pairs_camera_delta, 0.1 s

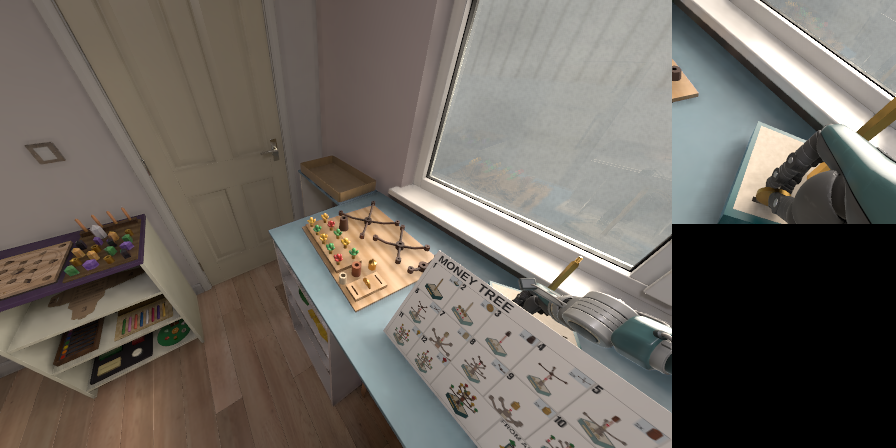R 487 231 606, -13 66 74, 58 -55 60, 0, tips 15 38 124, 24 51 126, 7 54 125, -10 43 56, -22 41 51. Base. Head 19 38. Camera 1547, 0 -79 -61

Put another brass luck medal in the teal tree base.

position x=+1 y=+6 z=+4 rotation rx=-0.1 ry=-0.2 rz=+0.0 thumb thumb_x=+4 thumb_y=+19 thumb_z=-8 index index_x=-3 index_y=-10 index_z=-4 middle middle_x=-1 middle_y=-8 middle_z=-4 ring ring_x=+0 ring_y=+0 ring_z=+0 little little_x=+1 little_y=+0 little_z=+1
